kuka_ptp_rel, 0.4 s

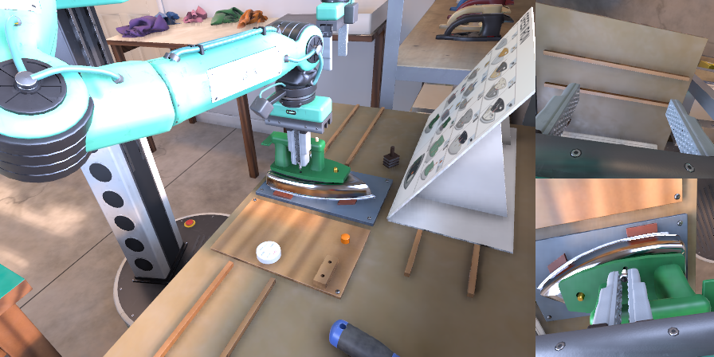R joints 34 47 -63 112 51 -87 -13, 454 -229 887, 0 0 -100, -94 34 1, 8. L joints 82 23 -105 102 -101 74 -118, 515 43 987, -1 0 -100, 33 94 0, 91. Torso joints 802. Base. Camera 528 -794 1254, -20 79 -58, 98 17 -11

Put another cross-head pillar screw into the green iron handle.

R: PTP_REL {A1 -0.19, A2 -0.20, A3 -0.03, A4 -0.65, A5 0.30, A6 0.51, A7 -0.45}
R: GRIP(0.0)
